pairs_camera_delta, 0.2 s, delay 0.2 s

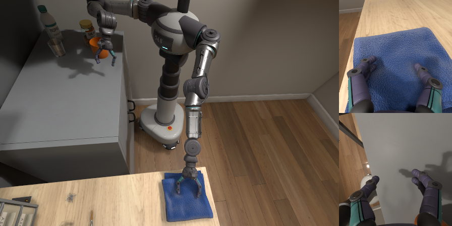R -290 -229 742, -20 87 45, -98 -17 -10, 53, tips 0 -33 96, 8 31 97, -8 32 97. L 70 297 607, -9 100 -3, -99 -9 6, 61, tips 0 36 96, 8 -36 97, -8 -37 97. Camera 1480, 10 -56 -82

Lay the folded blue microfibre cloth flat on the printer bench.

R: position x=+0 y=+0 z=+0 grip=+1 thumb thumb_x=+0 thumb_y=-1 thumb_z=+0 index index_x=+0 index_y=+0 index_z=+0 middle middle_x=+0 middle_y=+0 middle_z=+0 | L: position x=-3 y=-27 z=-23 rotation rx=+0.0 ry=+0.8 rz=+1.3 grip=+1 thumb thumb_x=+0 thumb_y=+1 thumb_z=+0 index index_x=+0 index_y=-1 index_z=+0 middle middle_x=+0 middle_y=-1 middle_z=+0
